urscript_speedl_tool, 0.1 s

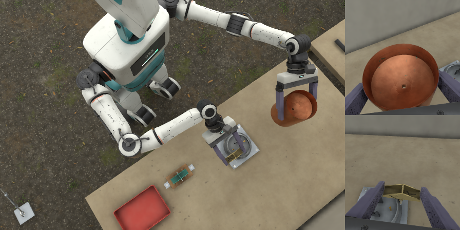R 257 980 70, 51 62 -60, -81 12 -57, 79. L 481 878 228, 20 62 -76, -97 0 -25, 115. Base. Camera 1927, 0 97 24, 100 0 0

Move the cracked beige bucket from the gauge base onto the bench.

speedl(in_tool([0.039, 0.214, 0.065, -0.14, -0.01, -0.18]), a=5) # right
rq_move(102) # right
speedl(in_tool([0.000, 0.000, 0.000, 0.00, 0.00, 0.00]), a=5) # left
rq_move(52) # left
set_base([0.000, 0.000, 0.00])
